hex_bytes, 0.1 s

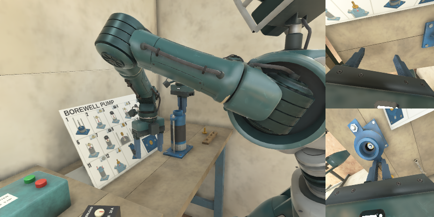R 88 219 926, 1 100 2, -67 -1 74, 12. L -57 310 675, -1 100 1, 81 0 58, 82. Base. Camera 410, -1 22 98, 100 3 0

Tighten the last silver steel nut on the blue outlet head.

7FF80080080780B805FFF800800800800800800422800800800
